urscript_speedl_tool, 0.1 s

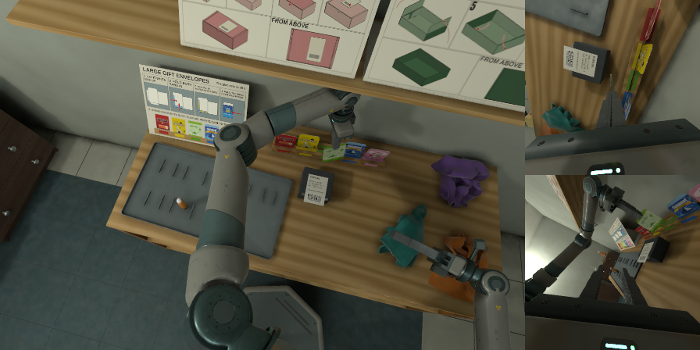R 405 870 139, -86 11 50, 25 94 23, 40. L 270 935 472, 14 98 -12, -17 15 97, 0. Base. Camera 1131, 1 93 36, 100 -1 0

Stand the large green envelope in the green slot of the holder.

speedl(in_tool([0.000, 0.000, 0.000, 0.00, 0.00, 0.00]), a=5) # right
rq_move(174) # right
speedl(in_tool([-0.002, 0.078, 0.056, -0.22, 0.26, 0.61]), a=5) # left
rq_move(255) # left
set_base([0.000, 0.000, 0.00])
